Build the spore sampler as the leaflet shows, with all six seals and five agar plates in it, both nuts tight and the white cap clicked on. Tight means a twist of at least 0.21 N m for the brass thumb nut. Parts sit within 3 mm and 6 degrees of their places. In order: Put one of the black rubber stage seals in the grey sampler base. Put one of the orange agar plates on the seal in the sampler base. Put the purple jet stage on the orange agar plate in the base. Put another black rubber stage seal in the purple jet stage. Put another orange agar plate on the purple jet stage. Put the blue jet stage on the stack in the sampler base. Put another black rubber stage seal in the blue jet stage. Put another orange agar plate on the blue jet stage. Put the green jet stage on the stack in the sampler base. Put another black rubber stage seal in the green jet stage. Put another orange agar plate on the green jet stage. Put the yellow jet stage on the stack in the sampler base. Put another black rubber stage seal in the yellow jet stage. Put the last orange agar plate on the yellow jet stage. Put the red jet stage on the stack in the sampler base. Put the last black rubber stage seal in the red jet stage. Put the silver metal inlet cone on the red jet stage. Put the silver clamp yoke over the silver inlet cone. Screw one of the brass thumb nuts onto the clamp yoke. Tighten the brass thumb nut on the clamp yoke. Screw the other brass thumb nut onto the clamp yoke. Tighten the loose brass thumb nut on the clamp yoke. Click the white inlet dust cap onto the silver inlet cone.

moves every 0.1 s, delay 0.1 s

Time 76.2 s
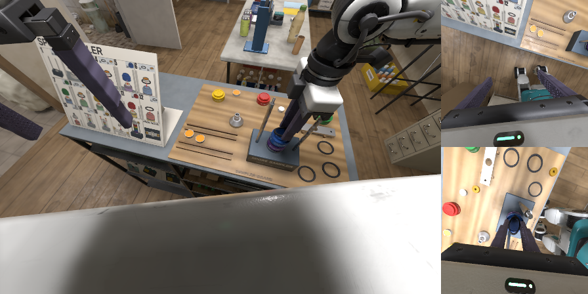C560 R542586310501600500493500400032e611509285 L441546284500600500598500518128e379485243 E494560

hold
hold
hold
hold
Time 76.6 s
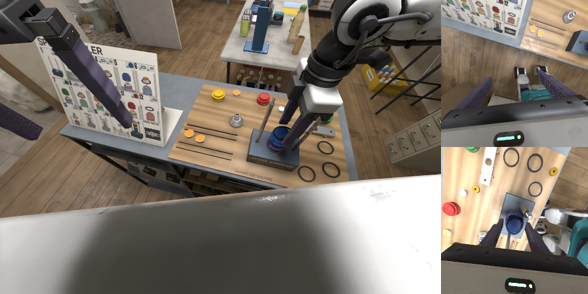C560 R542586310500600500493500400061e612509285 L441546284500600500598500518128e379485243 E494560

R500498500
R500496500500500500489
hold
hold
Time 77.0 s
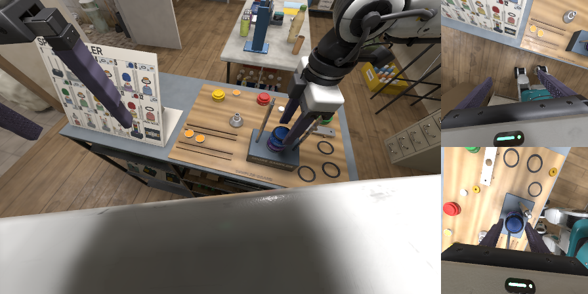C560 R542585310500600500493500400061e612509284 L441546284500600500598500518128e379485243 E494560

hold
hold
hold
hold
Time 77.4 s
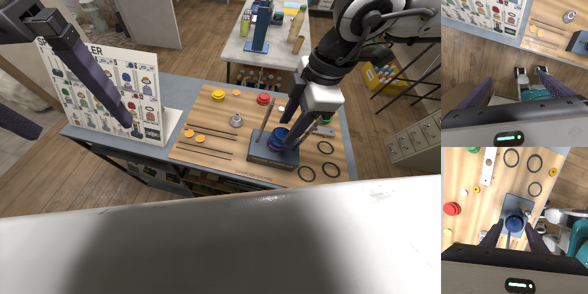C560 R542585310500600500493500400053e612509284 L441546284500600500598500518128e379485243 E494560

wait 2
R500503500
R500506500
R500507500
R500506500
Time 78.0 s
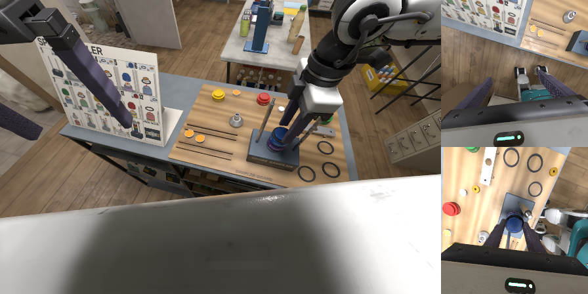C560 R542586310500600500493500400050e612510285 L441546284500600500598500518128e379485243 E494560

hold
R500501500
hold
hold
R499492499
